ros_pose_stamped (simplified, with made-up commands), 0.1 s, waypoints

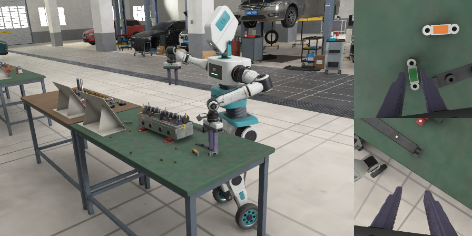R 346 -334 271, 0 -1 -100, 71 -71 0, 44. L 396 471 41, 0 0 -100, 15 -99 0, 29. Base. Camera 1127 1973 763, -31 -90 -30, -94 34 -5
right_pose: {position: {x: 0.3464, y: -0.3338, z: 0.2707}, orientation: {x: 0.924, y: 0.383, z: -0.001, w: 0.003}}
right_gripper: {position: 0.0436}
left_pose: {position: {x: 0.3963, y: 0.4708, z: 0.0407}, orientation: {x: 0.997, y: 0.075, z: -0.001, w: 0.002}}
left_gripper: {position: 0.0292}
base: {forward: 0.0000, left: 0.0000, turn_left: 0.000}

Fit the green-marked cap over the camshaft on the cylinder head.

right_pose: {position: {x: 0.3463, y: -0.3339, z: 0.2708}, orientation: {x: 0.923, y: 0.385, z: 0.000, w: 0.001}}
right_gripper: {position: 0.0426}
left_pose: {position: {x: 0.3961, y: 0.4701, z: 0.0303}, orientation: {x: 0.997, y: 0.071, z: -0.001, w: 0.002}}
left_gripper: {position: 0.0296}
